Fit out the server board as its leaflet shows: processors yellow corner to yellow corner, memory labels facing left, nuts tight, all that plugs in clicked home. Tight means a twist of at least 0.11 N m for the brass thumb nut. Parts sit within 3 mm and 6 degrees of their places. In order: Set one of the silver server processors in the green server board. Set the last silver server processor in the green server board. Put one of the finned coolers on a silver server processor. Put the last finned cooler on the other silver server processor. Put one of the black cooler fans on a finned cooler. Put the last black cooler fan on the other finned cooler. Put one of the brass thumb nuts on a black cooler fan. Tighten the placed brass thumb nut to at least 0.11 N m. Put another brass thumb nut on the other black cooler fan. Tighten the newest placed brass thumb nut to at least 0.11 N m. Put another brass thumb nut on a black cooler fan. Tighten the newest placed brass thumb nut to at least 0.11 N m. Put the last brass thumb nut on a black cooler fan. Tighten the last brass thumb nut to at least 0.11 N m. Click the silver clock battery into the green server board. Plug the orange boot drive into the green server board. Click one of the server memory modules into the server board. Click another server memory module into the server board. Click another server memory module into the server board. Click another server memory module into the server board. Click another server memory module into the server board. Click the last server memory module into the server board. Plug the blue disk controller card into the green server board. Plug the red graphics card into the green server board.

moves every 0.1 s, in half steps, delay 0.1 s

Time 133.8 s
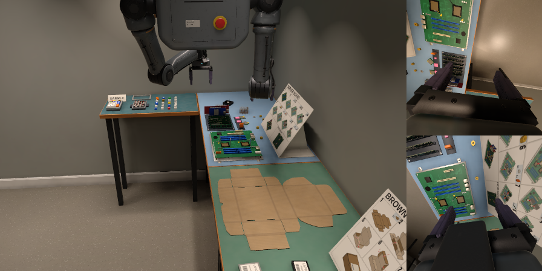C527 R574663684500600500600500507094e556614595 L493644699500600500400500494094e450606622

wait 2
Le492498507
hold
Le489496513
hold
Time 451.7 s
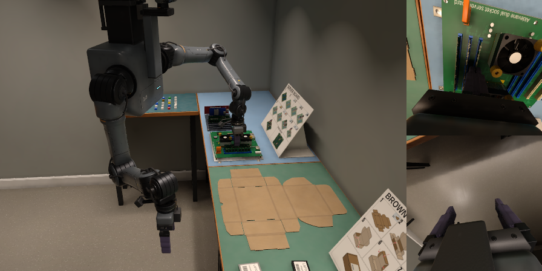C527 R466702466500600500496500400094e417679534 L539715649501600502493498600002e513606704

L481528523
L485524506
L493512500
L499498498
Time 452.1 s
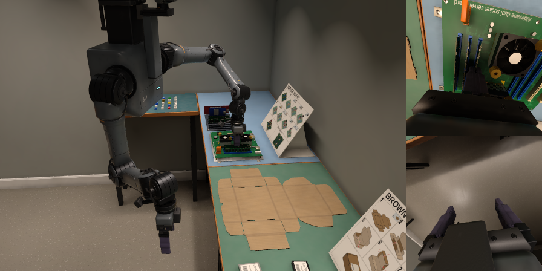C527 R466702465500600500496500400094e417679534 L539715649501600499494501600002e511606707

L500496500
hold
hold
hold
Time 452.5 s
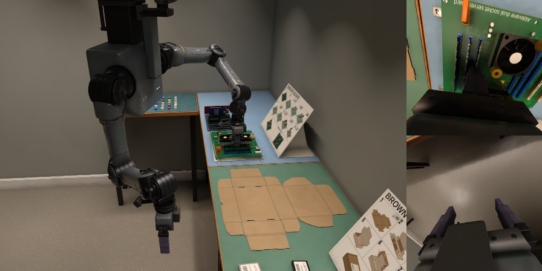C527 R466702465500600500496500400094e417679534 L539715649501600500494500600002e512607706

L500498500500500500500
hold
hold
hold
L500498500500500500511
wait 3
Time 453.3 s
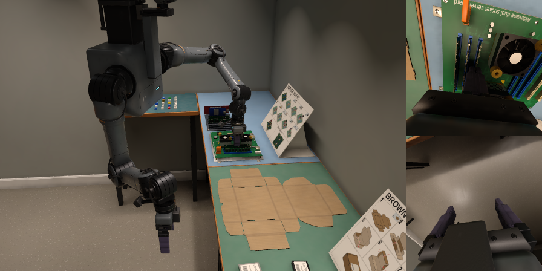C527 R466702465500600500496500400094e417679534 L539715649501600500494500600002e512607706

hold
hold
L500466500
L499428503501500502500
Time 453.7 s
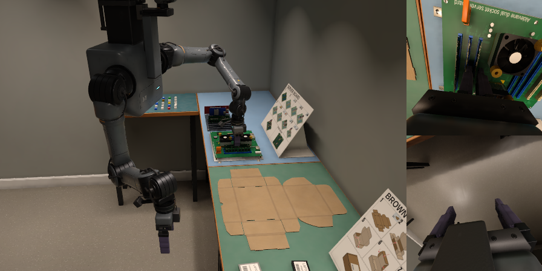C527 R466702465500600500496500400094e417679534 L539714649501600501494499600013e512606706

L500408512
L497410523
L489436553
L483468582
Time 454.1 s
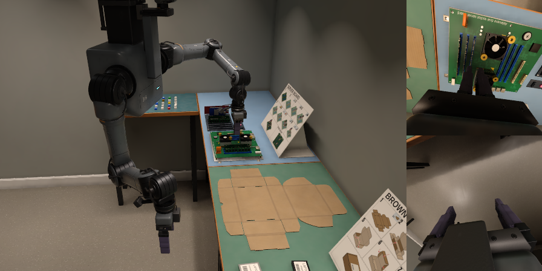C527 R466702465500600500496500400094e417679534 L539695653501600501494500600013e508600711

L480498597
L480516600
L479522598
L479522598500500500503
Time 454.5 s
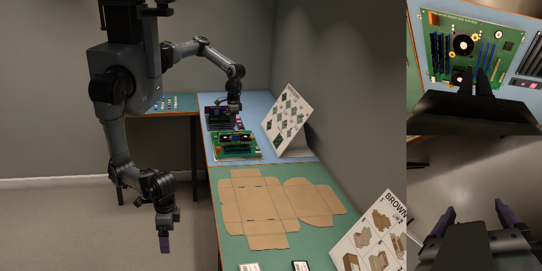C527 R466702465500600500496500400094e417679534 L534695674500600501494499600013e492598723

L480522600
L480522600
L481522599
L480522600
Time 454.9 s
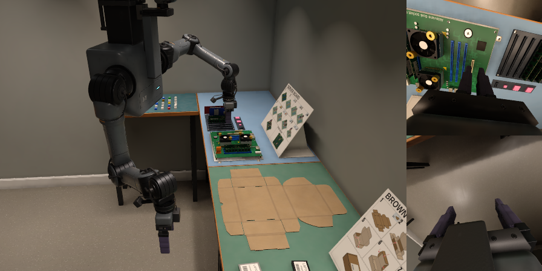C527 R466702465500600500496500400094e417679534 L530699696500600500494500600016e477597731

Re498500501 L480520600e448500514
L479520598
L482522596
L480522597500500500503
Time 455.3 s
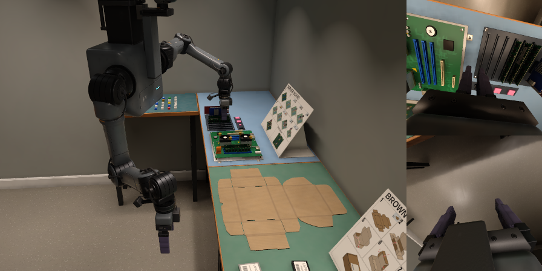C527 R466702465500600500496500400094e417679534 L525705721500600500494500600016e464596734

L480520597
L482520592
L487524565
L493528536
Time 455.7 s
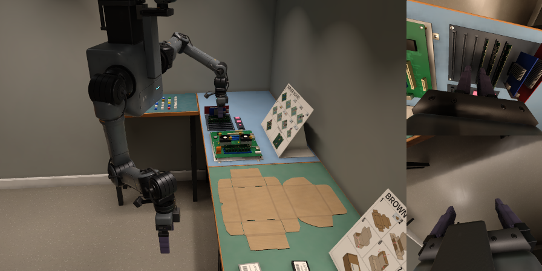C527 R466702465500600500496500400094e417679534 L521709739500600500493500600019e462595734

L498520513
L499506503
hold
hold
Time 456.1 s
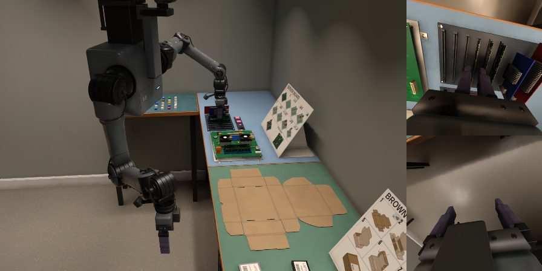C527 R466702465500600500496500400094e417679534 L520712742500600500494500600019e463595734

hold
L502500499
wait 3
L500514500
L500528500
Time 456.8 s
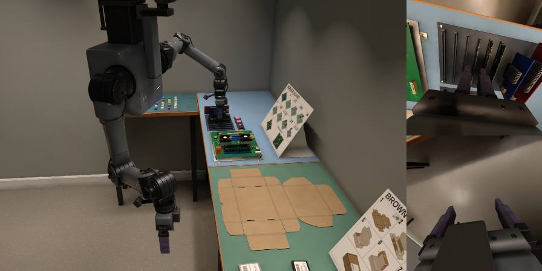C527 R466702465500600500496500400094e417679534 L521712742500600500494500600019e464596734

L500530500
L499526498
L500514500
hold
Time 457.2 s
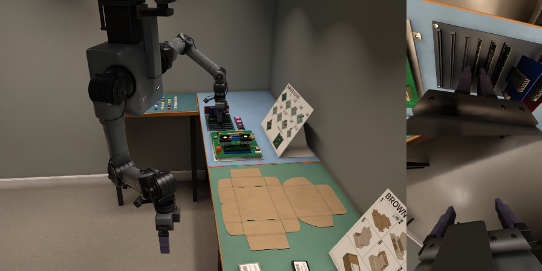C527 R466702465500600500496500400094e417679534 L521718742500600500494500600019e467597733

hold
L500500500500500500481
hold
hold
hold
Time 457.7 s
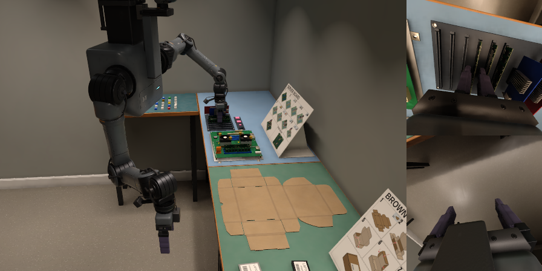C527 R466702465500600500496500400094e417679534 L521719742500600500493500600012e468597733

hold
hold
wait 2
L500492500
L500482500
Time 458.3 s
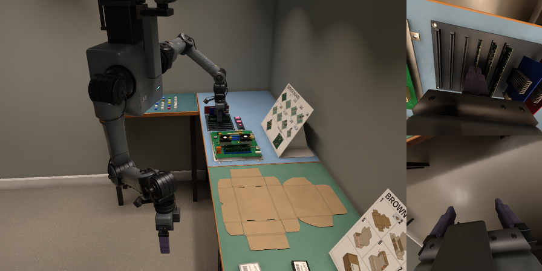C527 R466702465500600500496500400094e417679534 L521719742500600500493500600002e468597733

L500474500
L501470495
L509476467
L518486436e503506498
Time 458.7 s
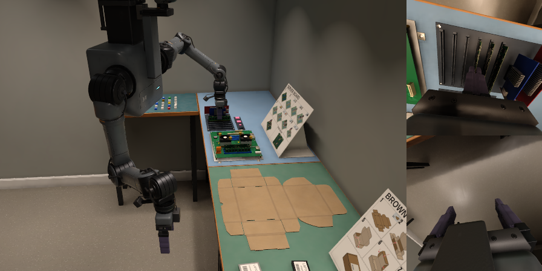C527 R466702465500600500496500400094e417679534 L521714741500600500494500600002e464596734

L523492412e514512496
L526490401
L526490399
L526490401
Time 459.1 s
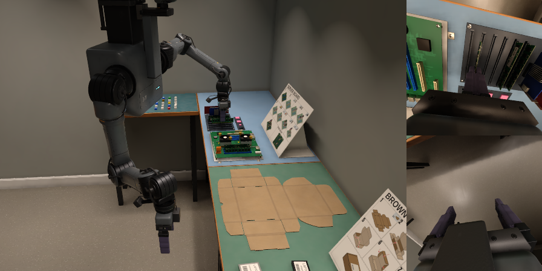C527 R466702465500600500496500400094e417679534 L525711723500600501494499600002e467597733

L526490401
L525490400
L525490400
L526490399
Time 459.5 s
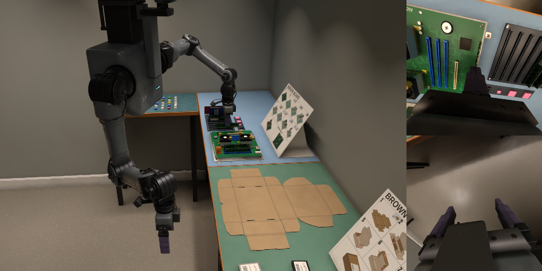C527 R466702465500600500496500400094e417679534 L531709701500600501493499600002e477598730

L526494401
L524500410
L514514441
L507524473
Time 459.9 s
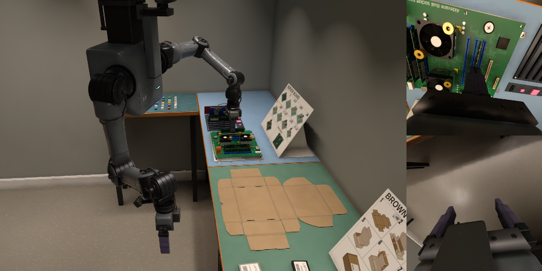C527 R466702465500600500496500400094e417679534 L537707680500600501493499600002e492600724

L502522492
L501512497
hold
hold
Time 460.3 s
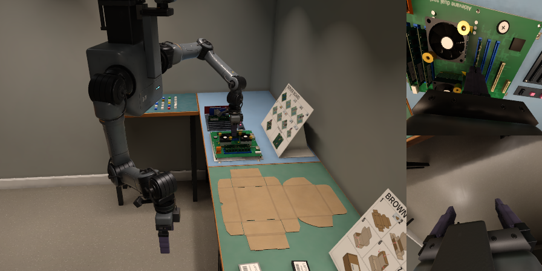C527 R466702465500600500496500400094e417679534 L538712676500600500493500600002e496601721

hold
hold
L501504502
L499508503
L496516500
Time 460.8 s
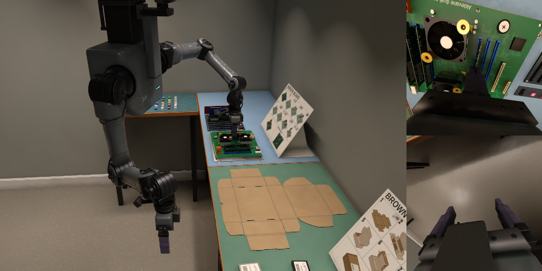C527 R466702465500600500496500400094e417679534 L538712676500600500493500600002e496601721

L492520502
L490524503
L487530501e507502496
L489532490
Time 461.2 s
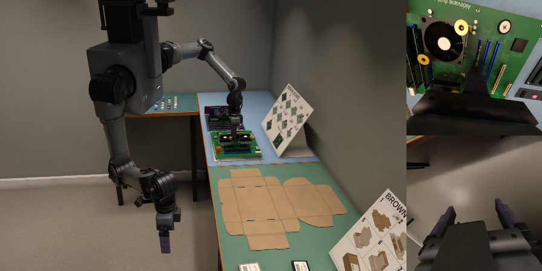C527 R466702465500600500496500400094e417679534 L537714676500600500493500600002e496602721

L490532483
L485534506
L479532528
L482526520
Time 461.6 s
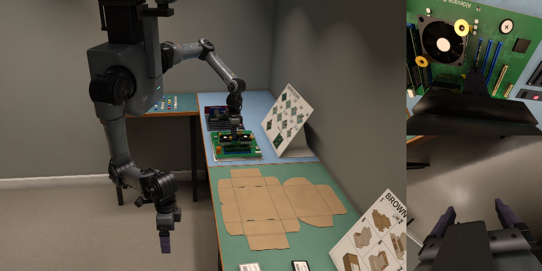C527 R466702465500600500496500400094e417679534 L537715676501600499494501600002e497602720

L487522505
L493510500
L500498500
L501496502
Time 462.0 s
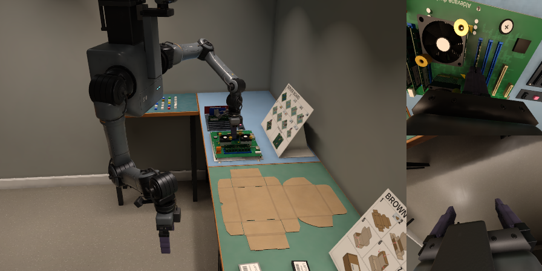C527 R466702465500600500496500400094e417679534 L537715676501600500494500600002e496602720

L501496502
hold
hold
L501496502500500500500
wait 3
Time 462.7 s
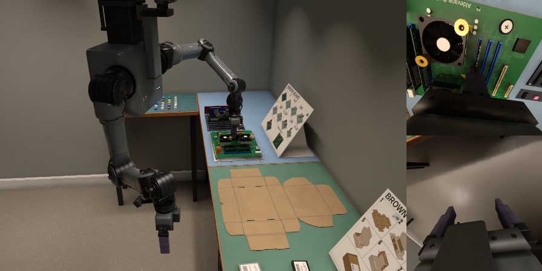C527 R466702465500600500496500400094e417679534 L537715676500600500494500600002e497602720

L500496500500500500511
hold
hold
hold
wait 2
